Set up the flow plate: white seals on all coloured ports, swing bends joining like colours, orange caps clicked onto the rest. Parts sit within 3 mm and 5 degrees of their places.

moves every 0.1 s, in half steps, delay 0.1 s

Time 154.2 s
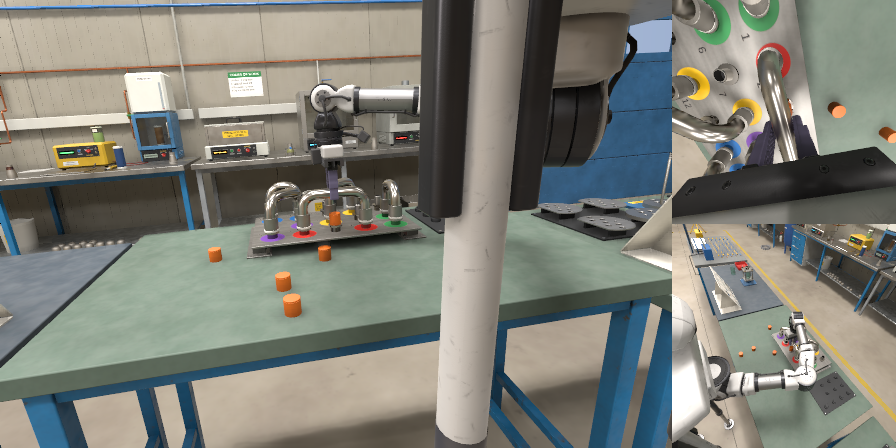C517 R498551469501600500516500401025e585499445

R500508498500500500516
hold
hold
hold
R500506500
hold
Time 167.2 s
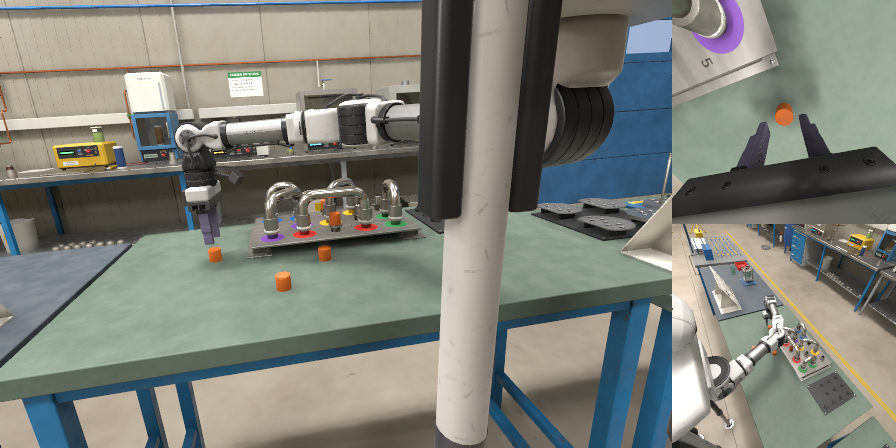C517 R427568449501600500506500400042e516506435

hold
hold
R500518500498500500500
R500534498
R500540498
R500532498
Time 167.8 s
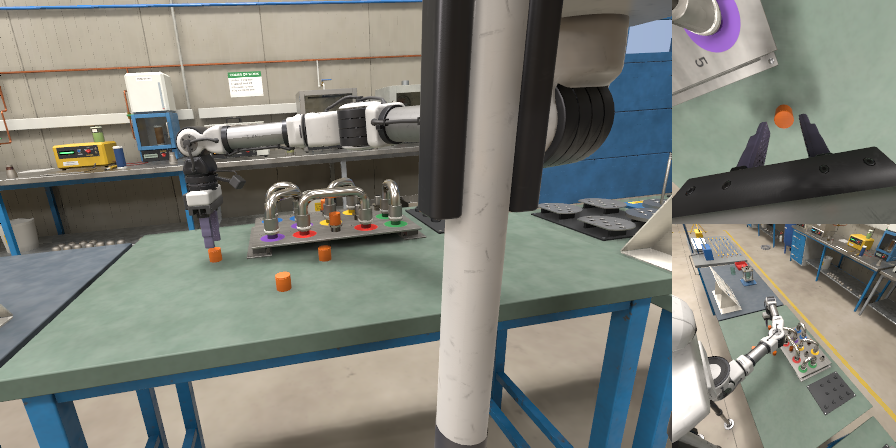C517 R427571449501600499506499400042e516508435

R500522500
R500512502
R500506502
R500502500
R500500500500500500475
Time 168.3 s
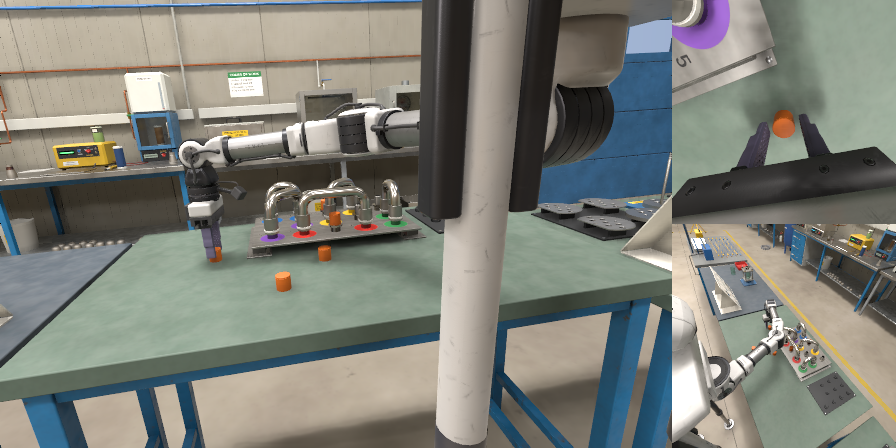C517 R426576449501600499506499400042e515510435

R500500500
hold
hold
hold
hold
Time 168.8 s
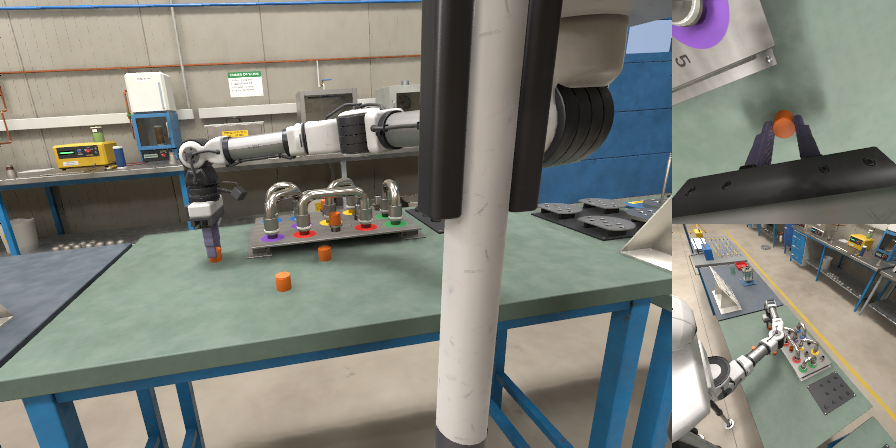C517 R426576449501600499506499400028e515510435

R502498502
R510484511
R522468525
R537448542
R548436555
R553430560
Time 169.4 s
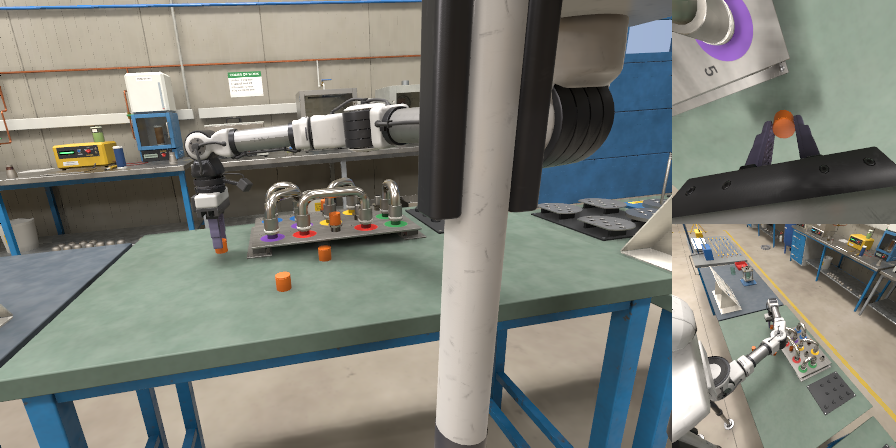C517 R431571453501600500506499400028e520507437

R555434562
R560446567500500500500
R563458573
R565478574
R560492571
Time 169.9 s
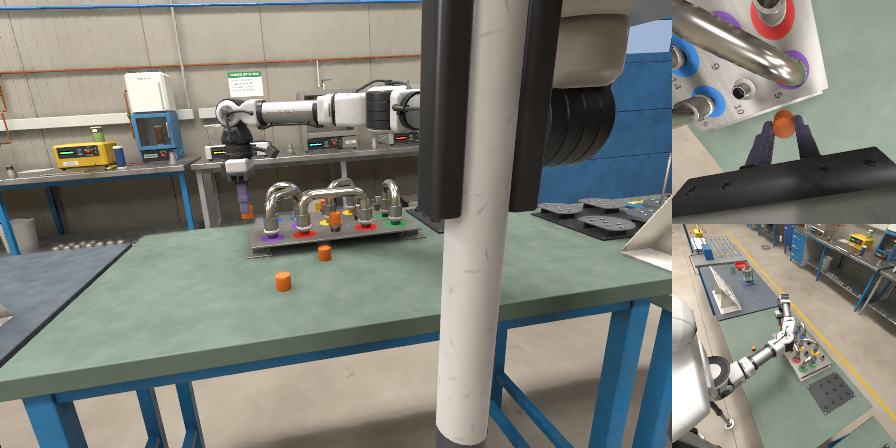C517 R445555470500600499506499400028e531500442

R545502553
R530504534
R512504514
R505502505
hold
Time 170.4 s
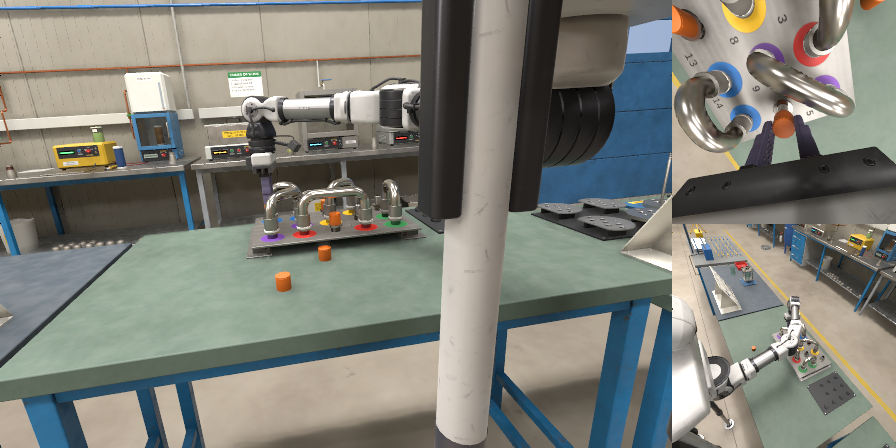C517 R455555482500600499506499400028e537499444

hold
hold
R498508500
R496516501502500500500
R496522501
R498522500
